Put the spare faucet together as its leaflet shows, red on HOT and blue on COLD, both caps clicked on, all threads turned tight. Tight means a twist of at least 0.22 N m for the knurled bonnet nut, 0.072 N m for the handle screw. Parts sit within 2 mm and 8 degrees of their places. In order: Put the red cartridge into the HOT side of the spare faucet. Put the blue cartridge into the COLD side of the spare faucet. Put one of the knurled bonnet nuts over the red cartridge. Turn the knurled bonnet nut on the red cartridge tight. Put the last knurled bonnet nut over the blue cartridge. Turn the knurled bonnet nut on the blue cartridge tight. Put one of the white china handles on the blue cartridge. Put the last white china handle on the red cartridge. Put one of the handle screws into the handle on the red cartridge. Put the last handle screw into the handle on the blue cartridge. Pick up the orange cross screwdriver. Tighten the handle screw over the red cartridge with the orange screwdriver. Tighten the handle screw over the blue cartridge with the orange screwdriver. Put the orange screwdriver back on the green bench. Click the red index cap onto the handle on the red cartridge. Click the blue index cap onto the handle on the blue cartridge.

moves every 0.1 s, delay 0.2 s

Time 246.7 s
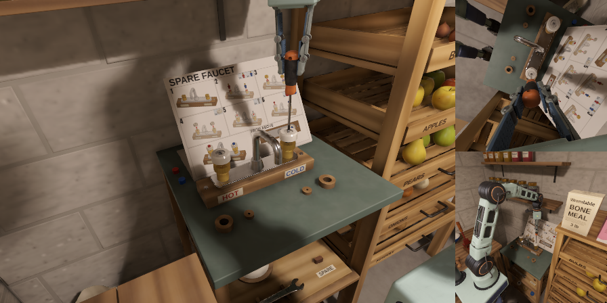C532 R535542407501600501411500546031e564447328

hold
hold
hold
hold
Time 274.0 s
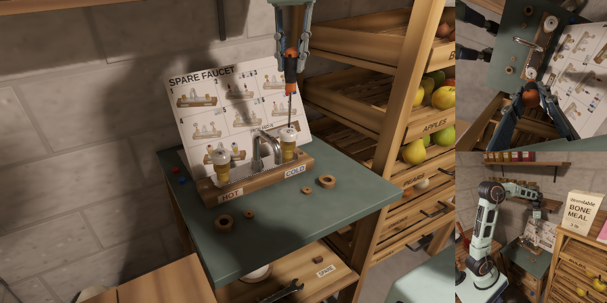C532 R535540407501600501412501547031e563446327

hold
R500500500
R500505500
R500509500500504500500
R499506500500524500500
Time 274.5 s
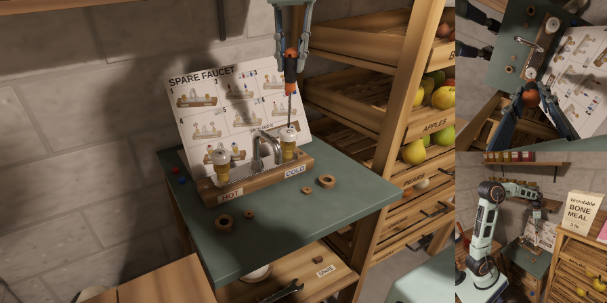C532 R535540407501600501411501546031e563446327

R499501502500545500500
R499500503500555500500e488503500
R499500503501556500500
R499500502501557500500
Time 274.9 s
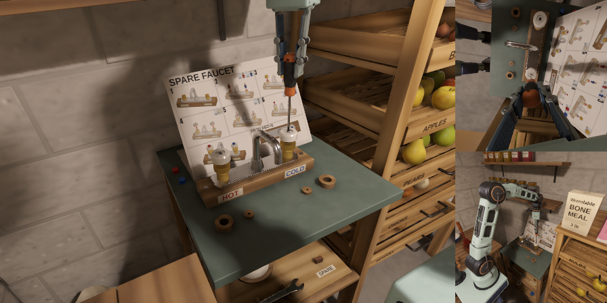C532 R535543408501600500433501574031e562447328

R500500503501557500500
R501500503501557500500
R501500503501557500500
R502500503501558500500
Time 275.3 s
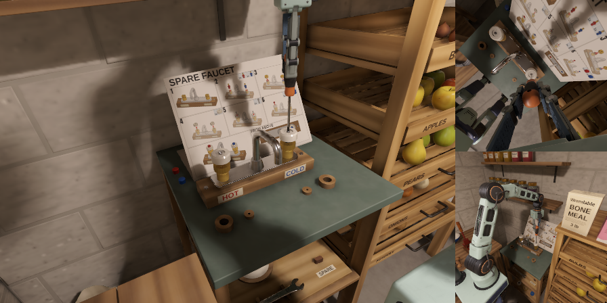C532 R534543408501600499512501599031e557448328

R502500502501557500500e490502496
R502500502501558500500
R502500501501557500500
R502500501501557500500
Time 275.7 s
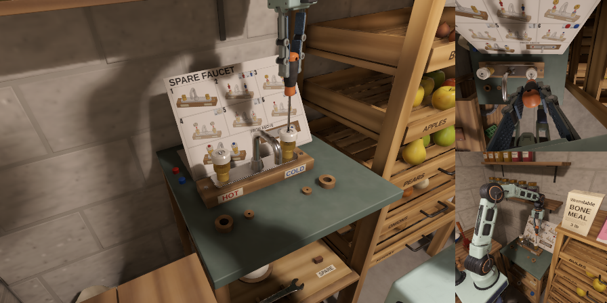C532 R535543409500600498583501555031e553450328

R502500500502555500500
R502500500502541500500
R500500501500487500500
R499500501
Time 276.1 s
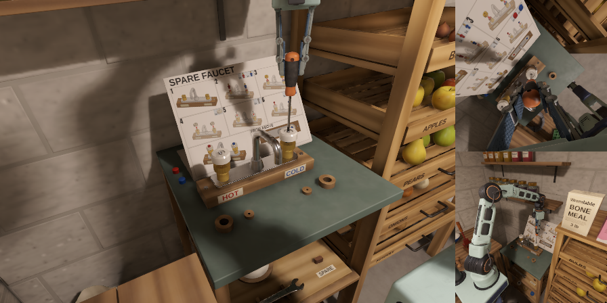C532 R536543409499600498597500474031e550450326

hold
hold
hold
R500502500500505500500
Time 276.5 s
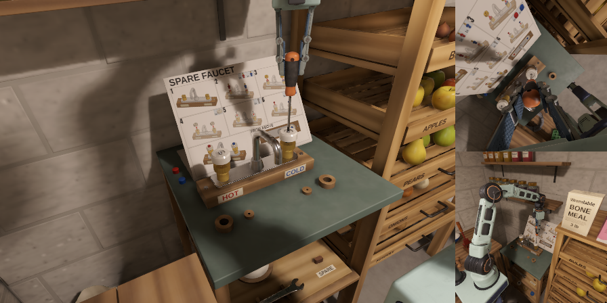C532 R536543410499600498599500485031e551450327

R501503500500511500500
R501504500500514500500
R500504500500514500500
R500504500500509500500
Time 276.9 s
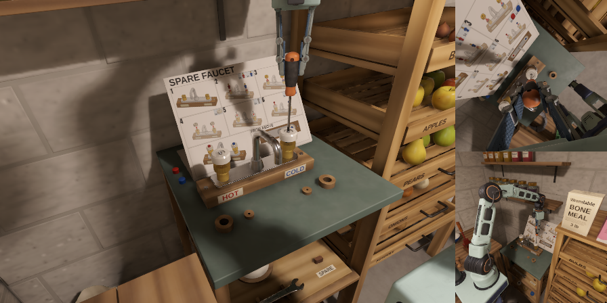C532 R536543409499600498597501477031e550450327

hold
R500504500500502500500
hold
hold
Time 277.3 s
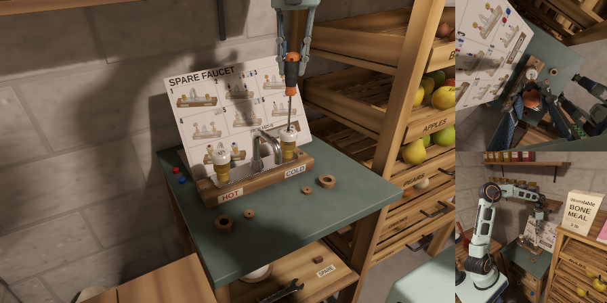C532 R536543409499600499594500466031e550450326

R500493500
R501485497
R506485485
R510489471
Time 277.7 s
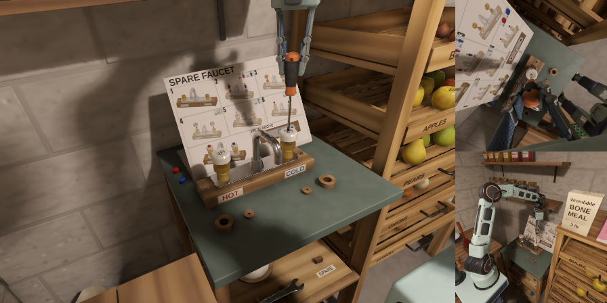C532 R536543409499600498594500465031e550450326

R510510461
R508519455
R505520452498504502500
R501519451496509506500
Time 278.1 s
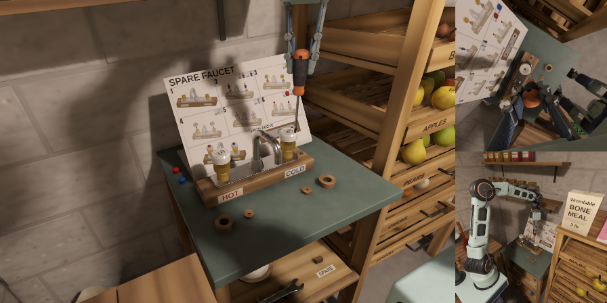C532 R539541399499600499593501465031e557444317

R496519450493515510500
R490518451491519512500
R484517452489522514500
R478517456487523515500
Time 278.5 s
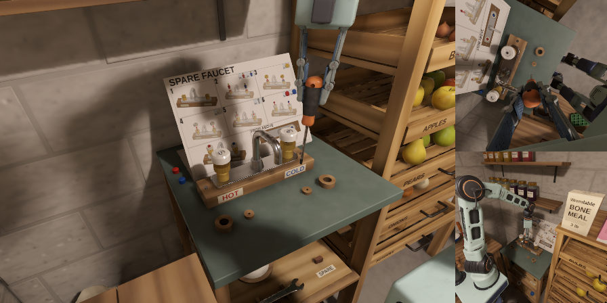C532 R540550377490599495588506453031e568439306

R472519462485523514500
R467524468484522513500
R465530475484519511500
R467534480485517510500e459512530
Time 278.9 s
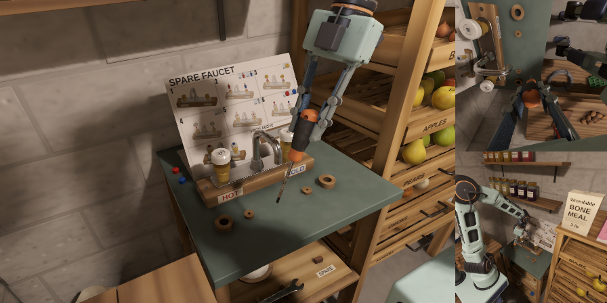C532 R531558358466593484564511424031e574438302

R473533487490511507500
R479530492496506504500
R489525496
R498520499
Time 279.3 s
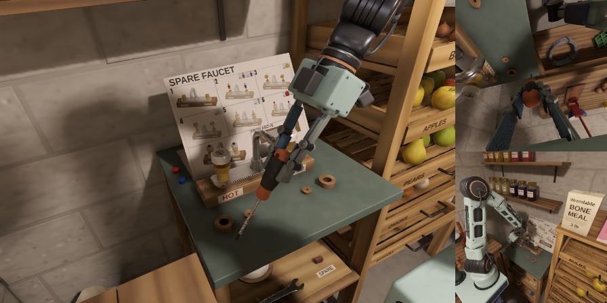C532 R518572348449583476542500409031e559443313

R506517503
R512518506
R517520508
R521526510500500498500
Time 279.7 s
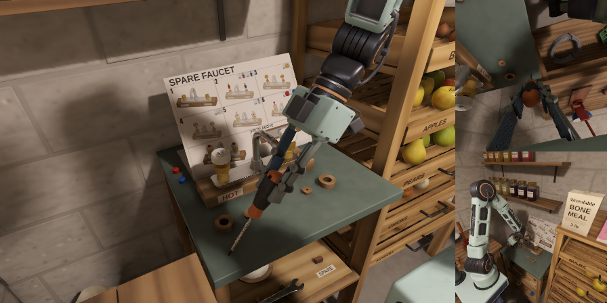C532 R516581347448582477541500409031e551447320

R520530509
R518531507
R516531506e488525529
R512530506
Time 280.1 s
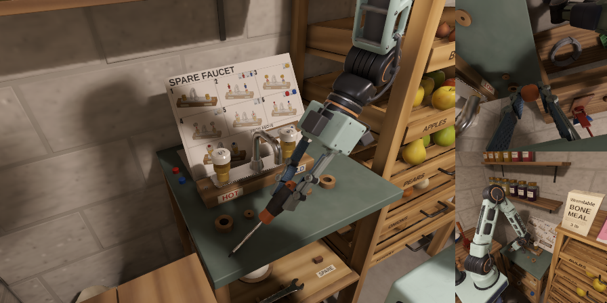C532 R524591351447581476541500409032e547454332

R509526504
R506521502
R504519502
R503517501
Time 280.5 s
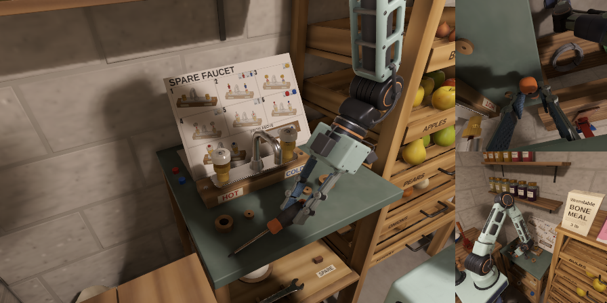C532 R529603353447581476541500409031e543465345

R502510501501500498500
hold
hold
R500500500500500499500
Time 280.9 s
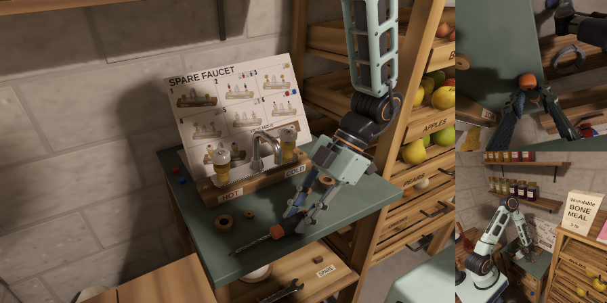C532 R531610354447581476541500409031e542471350

hold
hold
hold
hold
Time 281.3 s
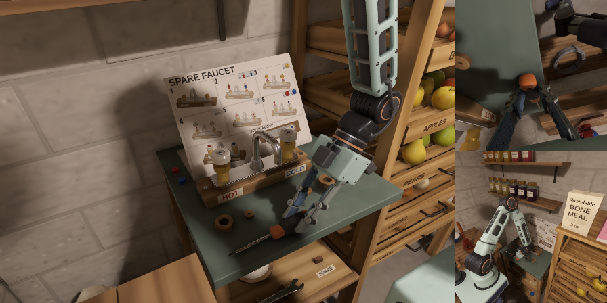C532 R531610354447582476541500409031e542471350

hold
hold
hold
R500500500500500500521
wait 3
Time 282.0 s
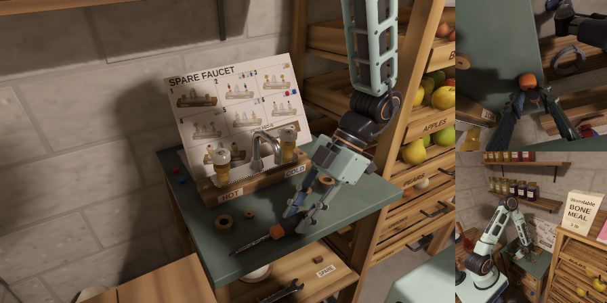C532 R531610354447582476541500409038e542471350

R500497500
R500488500
R500478499
R497472495503499498500
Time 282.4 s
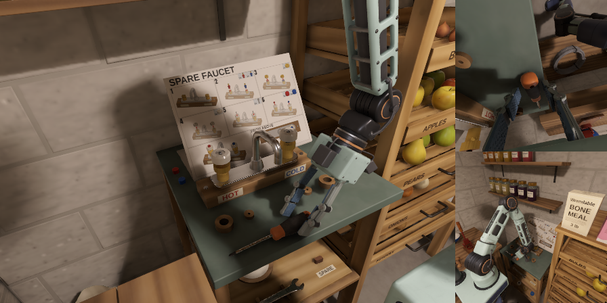C532 R531609354448582476541500409052e542470349

R489471492506498497500
R473474490510496494500
R459481493513494492483
R451488502515493490500
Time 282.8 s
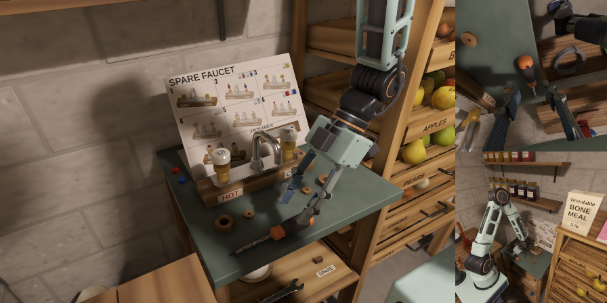C532 R527597351451585481543505410052e545458337

R449492513516492489500
R450494520517492488500e478500466
R453496523517492488500e468508467
R453497526517491487500e458517465
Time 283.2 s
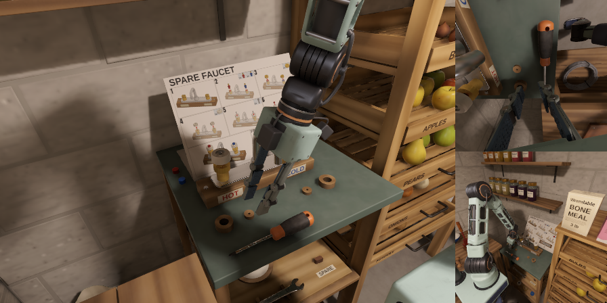C532 R506592354467594497555517418035e543449316

R453497529518490486500e449527459
R455498531518491485500e446538457
R457498533517491484500e446548460
R459499535516491483500
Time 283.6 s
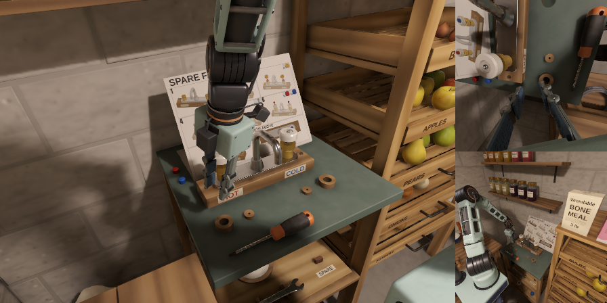C532 R486590365485597519570524433035e525456300

R461501536515491483500
R463503539514491483500
R466506541513492484500
R470510543512493484500
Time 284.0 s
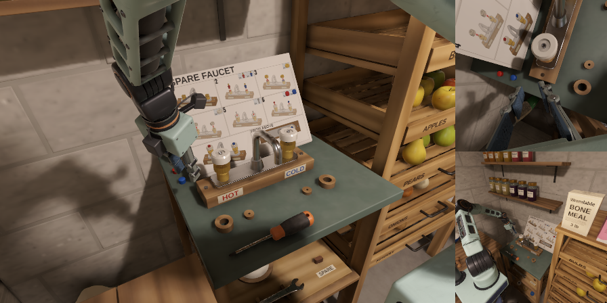C532 R467590380506591541584518449035e504480286

R474514544511494485500
R482520545510494487500
R491525542507495490500
R500524532504497494500
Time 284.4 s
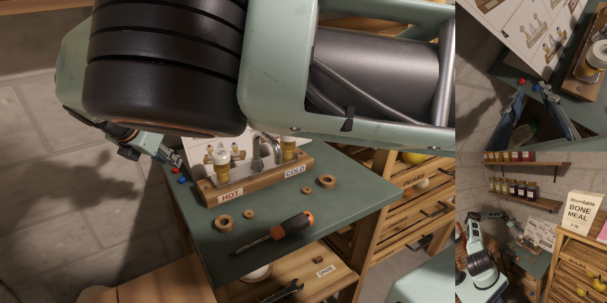C532 R454594399521579557591505459035e492507292

R504518521
R504510510
hold
hold
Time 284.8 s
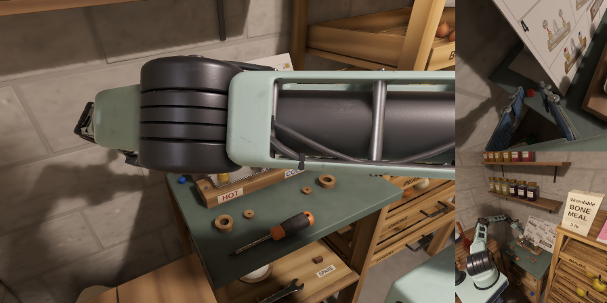C532 R453603411526574562593499463035e491523305

R500499500
hold
R500500501
R498505502500501500500
R496511505
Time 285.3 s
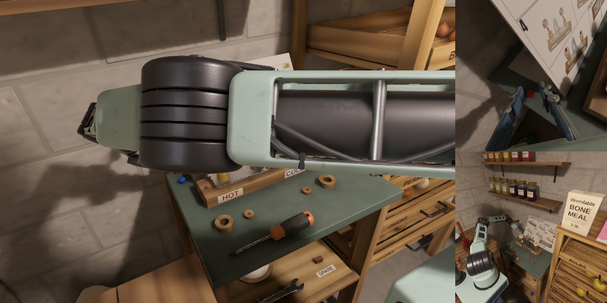C532 R453603411525574562593500463035e491523305

R497515505500501500500
R499514503
R499509501500500501500
R500505500
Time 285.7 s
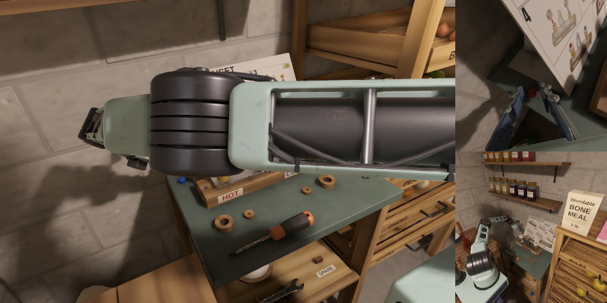C532 R452607412526574562592499462035e492527309

R500503500
hold
hold
R500499500500500500465
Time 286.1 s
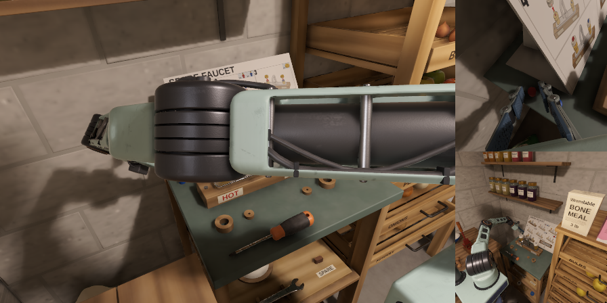C532 R452610413525575562592500462035e492529309

hold
R500500500
hold
hold
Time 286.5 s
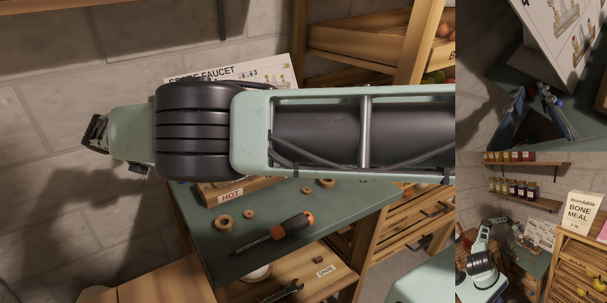C532 R452610413525575562592500462023e492529309

hold
hold
hold
R499491497500502500500
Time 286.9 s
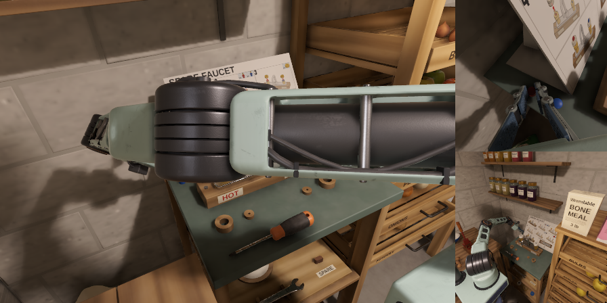C532 R452610413525575562592500462018e492529309

R498480492499505501500
R496469482497512503500
R498465474495519504500
R510463473495526503500
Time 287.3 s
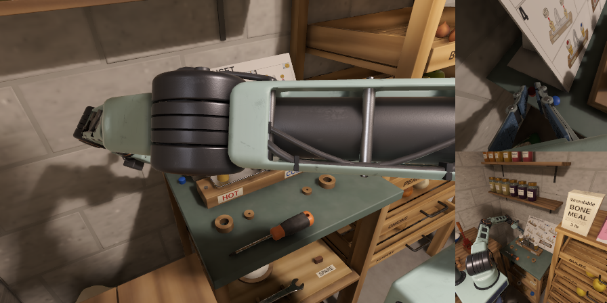C532 R451604410528576559590501456018e492527309

R526465477495530502500
R539468482496532501500
R546472486497533499500
R547473487499532496500e506493515
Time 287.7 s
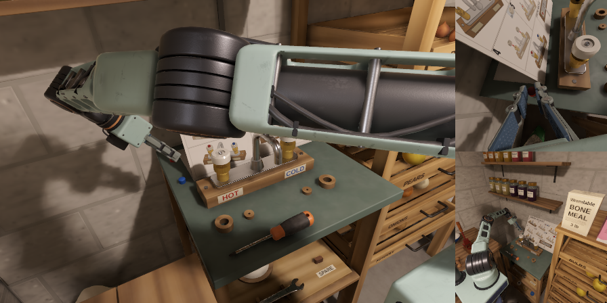C532 R458589399543581540566502425018e493519314

R546471485500531494500
R543471481502528493500
R539474481502523493500
R528487484501513495500
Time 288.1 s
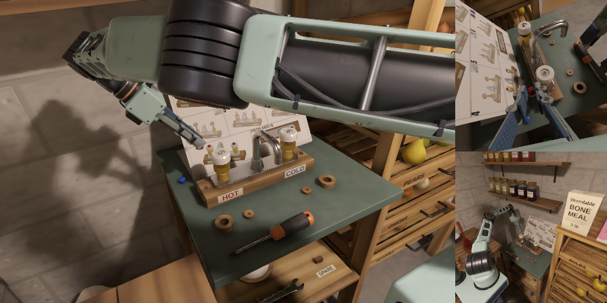C532 R478576393560578515526499403018e495513318

R518499490500506497500
R508503495
hold
hold
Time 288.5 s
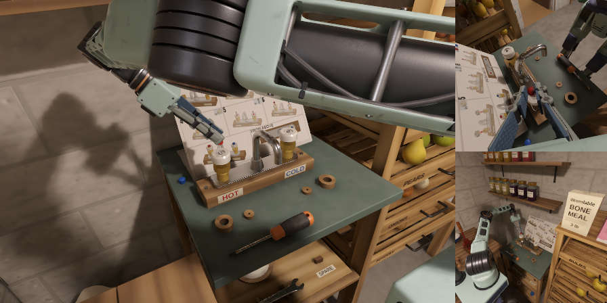C532 R488572388566574506509500400018e495509315

hold
R500507501
R500513501
R500513501
R500509501
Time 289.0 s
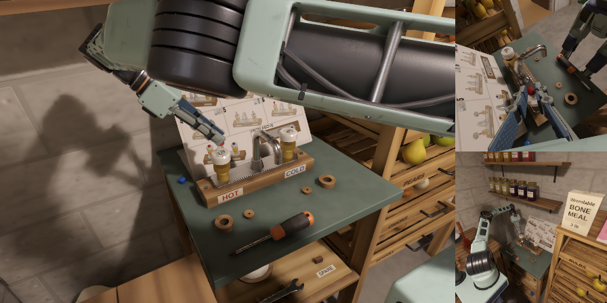C532 R489573388567574506509500400018e495509314

R500506500
R499504500
hold
hold
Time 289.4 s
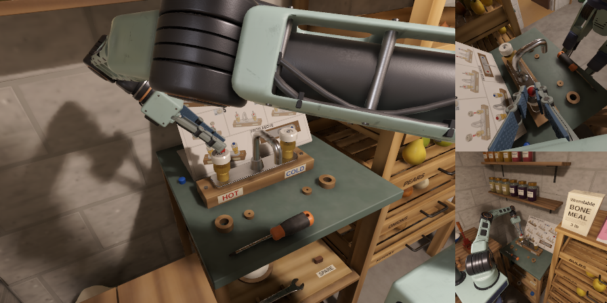C532 R489577388567574506509500400018e495511315

hold
R501501500
R501503500
R500505499
R500506500
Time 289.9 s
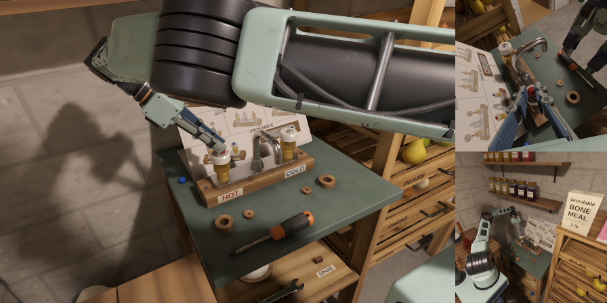C532 R489578388567574506509500400018e495512315

R500508500
R500510500
R500512500
R499514500
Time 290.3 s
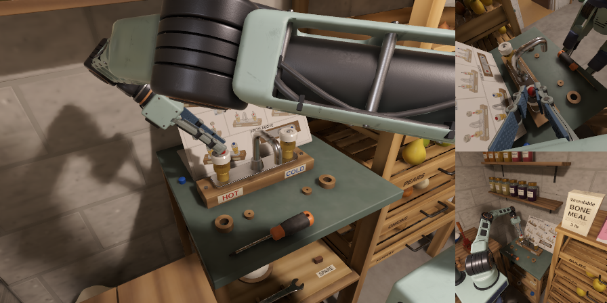C532 R489578388567574506509500400018e495512315

R499516500
R499519500
R499521500
R499522500
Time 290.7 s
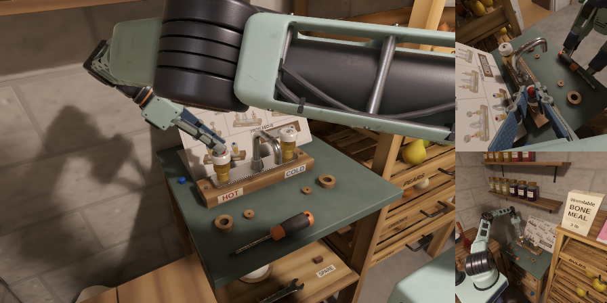C532 R489578388568573507509501400018e494513315

R499502502500500500500
R499499501500500501500
hold
R501499499
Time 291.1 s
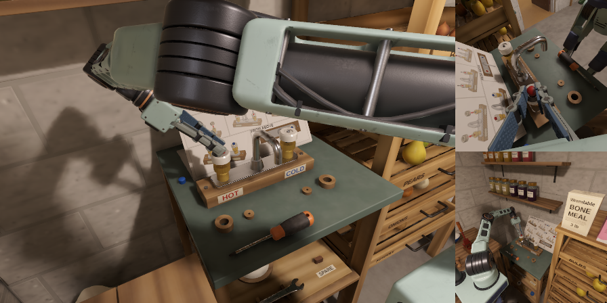C532 R488579389568573507509501400019e494514316

hold
hold
R501500499499500501511
hold
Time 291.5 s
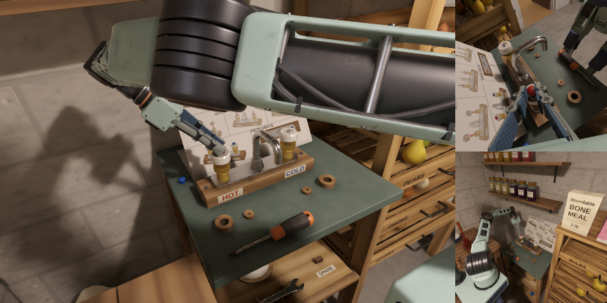C532 R488579388567574507509501400019e494513315

hold
hold
R500499500
R500493500500500502500
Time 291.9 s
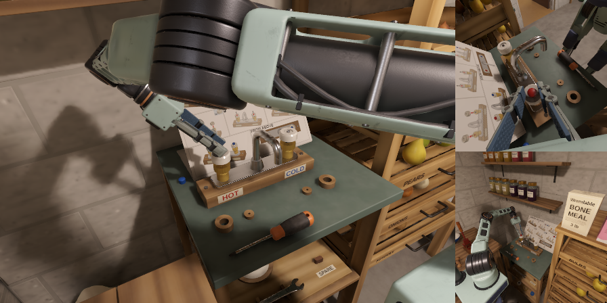C532 R489579388567574506509500400030e494512315

R500487500499500506470
R501489501498500518500
R503496501497500531500
R504499500497500537500
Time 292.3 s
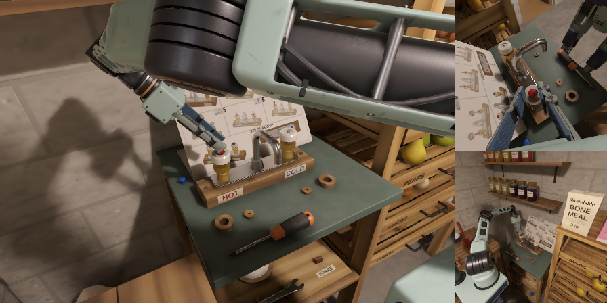C532 R488576388561579505509499400027e495508314

R504500500498501537500e530438492
R504501500498501529500
R503501501499500520500
R501501500499500510500
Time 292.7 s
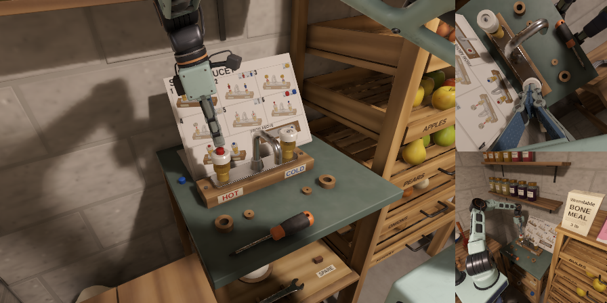C532 R490576388512599500508499400000e505481308

hold
R500501500
hold
hold
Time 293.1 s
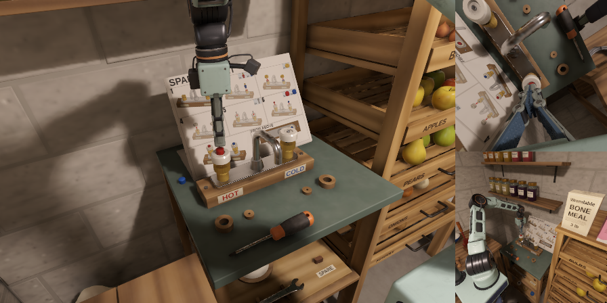C532 R491576388498600499508499400000e511473310

R500500500
R500501500
R500503500
R500505500
R500506500
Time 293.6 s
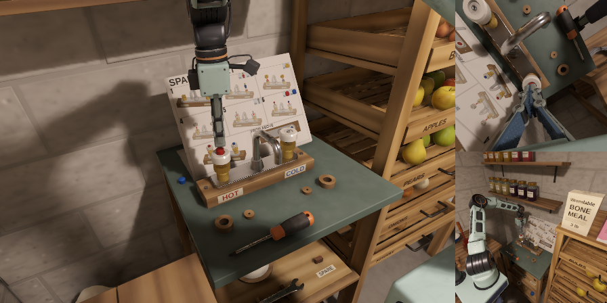C532 R491576388499600499508499400000e511473310

R500506500
R500506500
R500507500
R500510500
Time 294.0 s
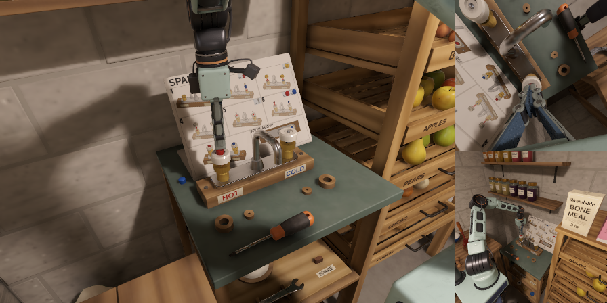C532 R491578388499600499508499400000e510474310

R499512500
R499514500
R499516500
R499518500
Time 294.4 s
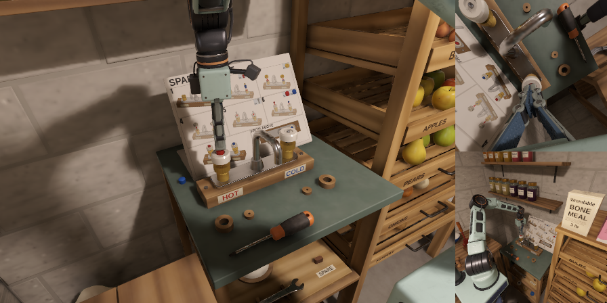C532 R491578388499600499508499400000e510474310

R499521500
R499523500
R499502501
hold
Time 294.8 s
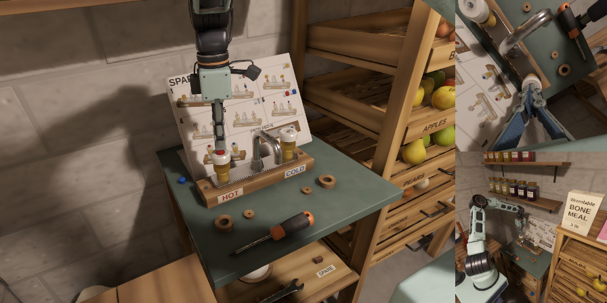C532 R491578388498600500508500400000e510474311

R499503501500500500500
hold
hold
hold
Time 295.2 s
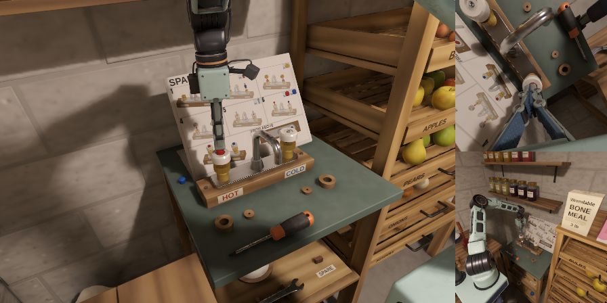C532 R490578389498600499508499400000e510474311

R498492498500499500529
R493483498500498499500
R476485499500495500500
R460499501500492500500
R453515505500490499500
